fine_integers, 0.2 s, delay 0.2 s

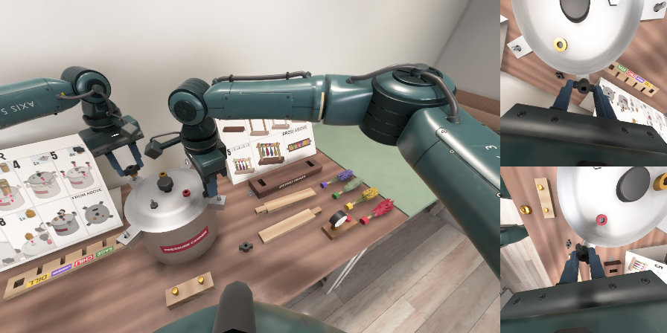R 441 71 223, 1 0 -100, 87 49 1, 19. L 529 286 223, 0 -1 -100, -69 73 -1, 38. Base. Camera 114 -5 568, 75 -4 -65, -6 -100 0
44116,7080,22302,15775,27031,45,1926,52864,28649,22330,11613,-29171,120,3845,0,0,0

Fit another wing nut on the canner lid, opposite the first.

44722,6175,21946,16391,26567,104,25,53500,29307,22098,11597,-29180,120,2855,-1,0,0
